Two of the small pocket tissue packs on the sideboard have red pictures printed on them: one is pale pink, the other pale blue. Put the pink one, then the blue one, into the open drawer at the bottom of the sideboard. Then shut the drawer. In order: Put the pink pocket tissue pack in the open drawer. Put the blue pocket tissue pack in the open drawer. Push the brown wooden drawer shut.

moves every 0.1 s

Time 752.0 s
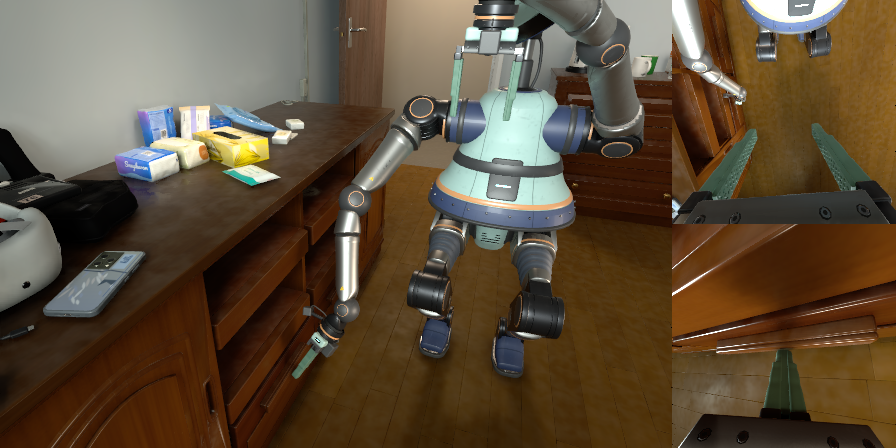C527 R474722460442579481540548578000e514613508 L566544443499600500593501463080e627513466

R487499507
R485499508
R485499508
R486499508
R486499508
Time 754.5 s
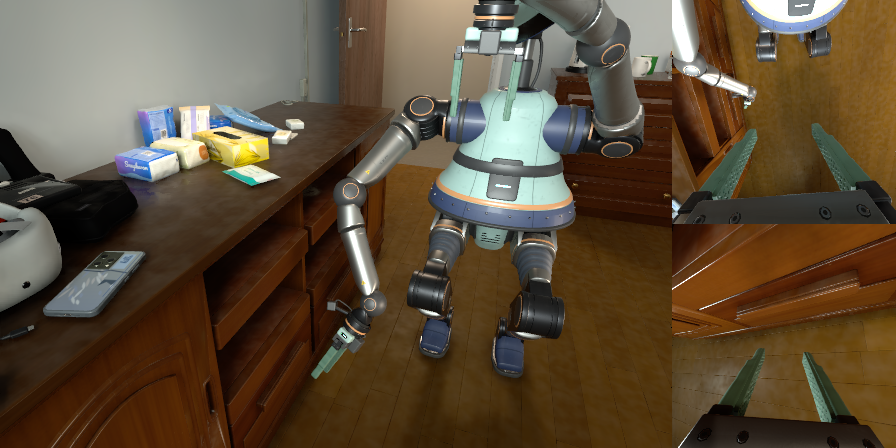C527 R492712453443580480540548578060e511608506 L566544443499600500593501463080e627513466

hold
hold
hold
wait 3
R501500500
hold
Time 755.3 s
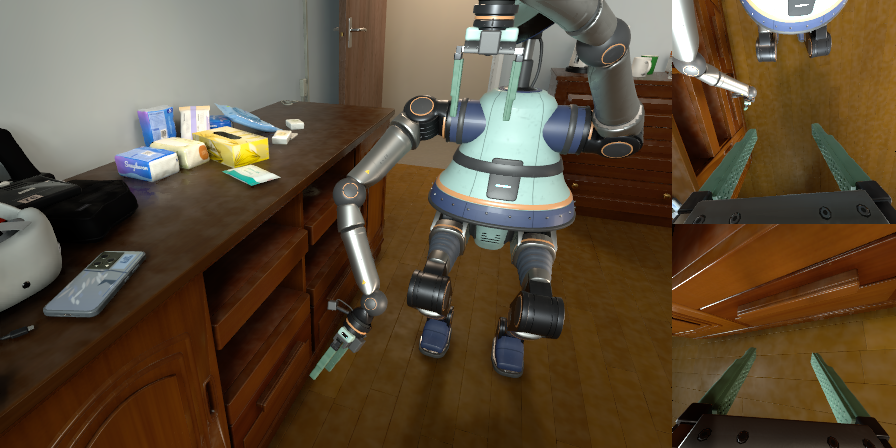C527 R492712453443580480540548578080e510607506 L566544443499600500593501463080e627513466

hold
hold
hold
hold
hold
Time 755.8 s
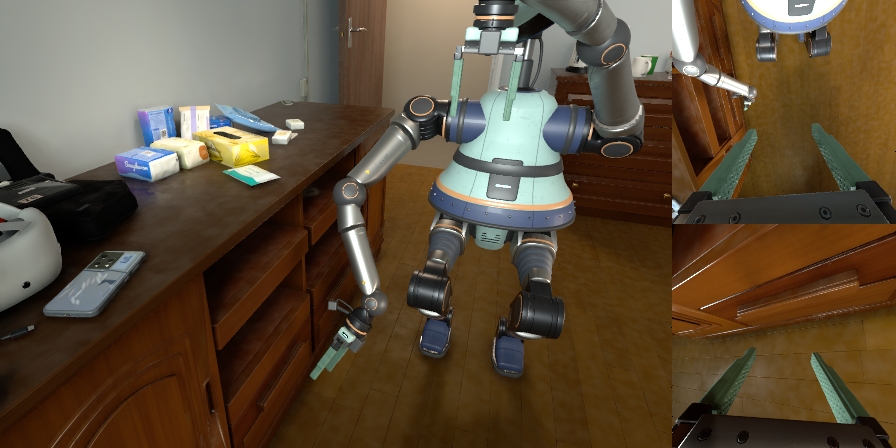C527 R492712453443580480540548578080e510607506 L566544443499600500593501463080e627513466

hold
hold
hold
hold
hold
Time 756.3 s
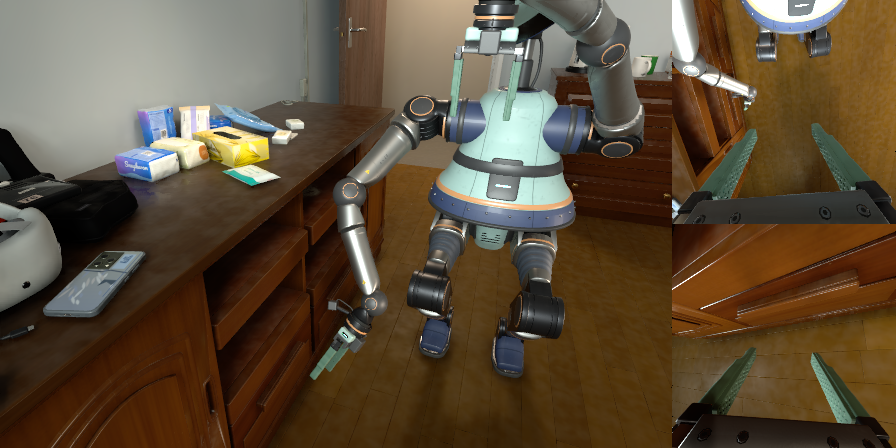C527 R492712453443580480540548578080e510607506 L566544443499600500593501463080e627513466

done
